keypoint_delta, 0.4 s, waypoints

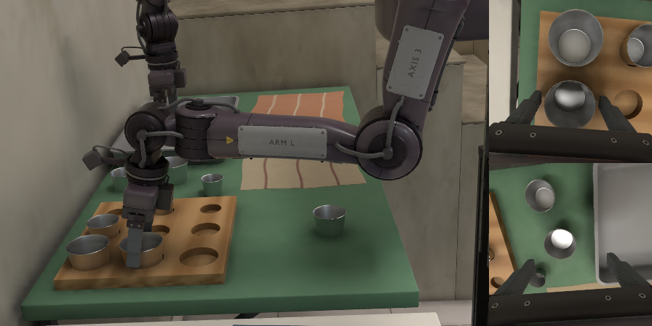R -196 424 1389, 0 100 0, 7 0 100, 110. L -215 510 985, -22 98 1, 6 0 100, 88. Base. Camera 556, -3 36 93, 100 8 0

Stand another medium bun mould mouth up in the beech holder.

R500500500501499499501500499 L518462505500500500500500500 B499501500
